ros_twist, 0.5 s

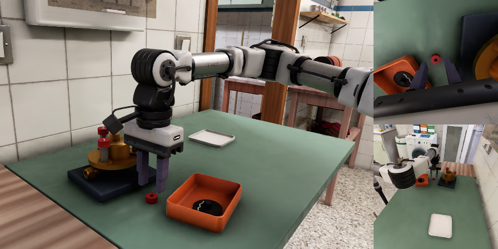R 661 223 903, -1 1 -100, 100 -2 -1, 36. Base. Camera 322 626 1183, 53 -80 -29, -83 -56 5

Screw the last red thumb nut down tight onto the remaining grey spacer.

twist: {linear: {x: 0.000, y: 0.000, z: -0.053}, angular: {x: 0.00, y: 0.00, z: -0.09}}
gripper: {position: 0.000}
cmd_vel: {linear: {x: 0.000, y: 0.000}, angular: {z: 0.000}}
